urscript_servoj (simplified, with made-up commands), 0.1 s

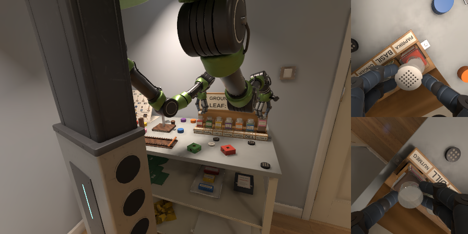R joints -3 48 57 -19 -70 -150, 788 -214 146, -1 1 -100, -90 44 1, 28, tips 0 -23 146, 12 22 146, -12 22 147. L joints -13 36 79 -40 -101 -115, 677 157 153, 1 0 -100, 42 91 0, 33, tips 0 26 145, 12 -24 147, -12 -25 146. Torso joints 629. Base. Camera -277 -403 478, 73 61 -31, 63 -78 -6
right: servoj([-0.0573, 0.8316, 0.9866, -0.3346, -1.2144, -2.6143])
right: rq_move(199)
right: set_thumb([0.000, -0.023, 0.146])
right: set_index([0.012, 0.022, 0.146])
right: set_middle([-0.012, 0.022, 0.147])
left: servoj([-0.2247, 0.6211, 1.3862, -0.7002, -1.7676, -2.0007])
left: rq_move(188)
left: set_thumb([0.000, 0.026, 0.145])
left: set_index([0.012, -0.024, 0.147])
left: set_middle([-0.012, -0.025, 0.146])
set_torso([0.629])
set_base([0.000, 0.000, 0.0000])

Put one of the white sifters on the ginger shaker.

right: servoj([-0.0551, 0.8121, 0.9954, -0.3359, -1.1936, -2.6033])
right: rq_move(228)
right: set_thumb([0.000, -0.017, 0.144])
right: set_index([0.012, 0.017, 0.145])
right: set_middle([-0.012, 0.016, 0.145])
left: rq_move(218)
left: set_thumb([0.000, 0.021, 0.144])
left: set_index([0.012, -0.020, 0.146])
left: set_middle([-0.012, -0.020, 0.145])
set_base([0.000, 0.000, -0.0001])
